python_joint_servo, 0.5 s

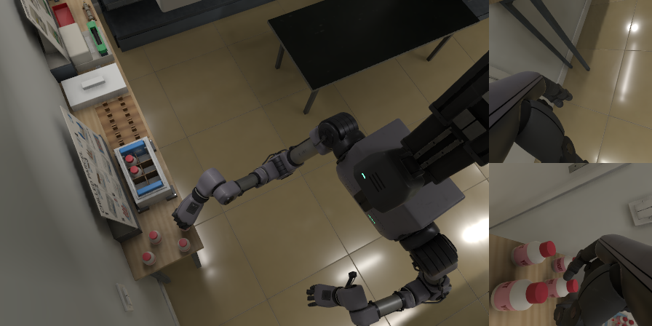R joints 13 12 109 19 -71 -46, 579 -321 993, 40 -31 -86, 74 67 9, 23, tips 15 20 124, 23 72 125, 5 44 74, -11 40 66, -27 38 59. L joints -24 24 128 -150 85 150, 241 205 872, -22 25 -94, -67 66 33, 96, tips 15 12 123, 26 -105 124, 5 -106 125, -16 -106 122, -40 -102 103. Torso joints 527. Base. Camera 633 24 2369, -25 -28 -93, -84 53 7
right.servo_j([0.231, 0.205, 1.895, 0.334, -1.235, -0.809])
right.gripper.move(0.023)
right.move_thumb(0.015, 0.020, 0.124)
right.move_index(0.023, 0.072, 0.125)
right.move_middle(0.005, 0.044, 0.074)
right.move_ring(-0.011, 0.040, 0.066)
right.move_little(-0.027, 0.038, 0.059)
left.servo_j([-0.417, 0.416, 2.237, -2.622, 1.489, 2.617])
left.gripper.move(0.096)
left.move_thumb(0.015, 0.012, 0.123)
left.move_index(0.026, -0.105, 0.124)
left.move_middle(0.005, -0.106, 0.125)
left.move_ring(-0.016, -0.106, 0.122)
left.move_little(-0.040, -0.102, 0.103)
torso.move(0.527)
base.move(0.000, 0.000, 0.000)

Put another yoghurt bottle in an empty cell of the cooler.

right.servo_j([0.222, 0.185, 1.877, 0.323, -1.217, -0.819])
right.gripper.move(0.022)
right.move_little(-0.027, 0.038, 0.060)
left.servo_j([-0.418, 0.418, 2.237, -2.620, 1.488, 2.618])
